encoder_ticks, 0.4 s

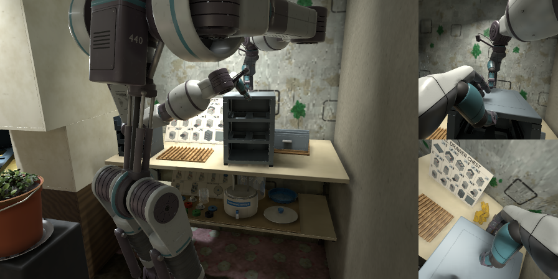R joints 99 8 -89 69 82 -80 32, 739 149 1105, -37 -21 -90, 79 44 -43, 56, tips 21 19 153, 29 95 155, 5 95 154. L joints 38 29 -55 132 -37 -99 104, 607 77 1104, 78 -13 -62, -50 -73 -48, 55, tips 22 -21 153, 30 -96 155, 5 -96 155. Torso joints 554. Base. Camera -523 -640 1253, 74 62 -27, 63 -77 -3
3174,2140,1031,2836,2982,1136,2415,56,21,19,153,29,95,155,5,95,154,2476,2376,1427,3553,1632,922,3226,55,22,-21,153,30,-96,155,5,-96,155,554,0,0,2048

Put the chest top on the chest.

3179,2127,1021,2811,2996,1131,2405,42,21,19,153,29,82,153,6,83,151,2477,2375,1415,3548,1606,913,3232,28,23,-48,148,30,-96,155,5,-96,155,553,0,0,2048
